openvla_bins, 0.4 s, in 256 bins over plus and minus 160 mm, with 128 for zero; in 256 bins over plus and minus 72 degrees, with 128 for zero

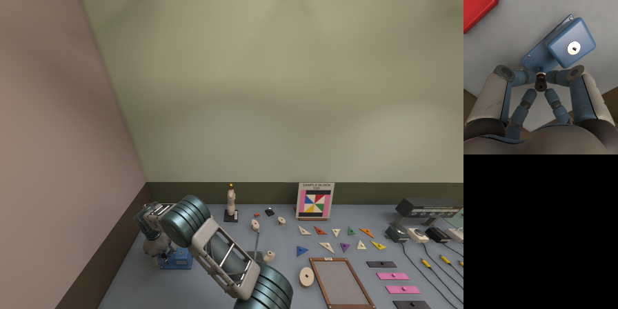R -321 467 722, 0 86 51, 8 51 -86, 28, tips 0 -23 156, 24 0 157, 0 23 157, -24 0 157. Base. Camera 868, 0 -86 -51

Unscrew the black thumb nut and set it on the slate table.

128 128 128 128 191 165 49 128 127 128 129 128 128 128 129 129 128 128 128 128 128 128
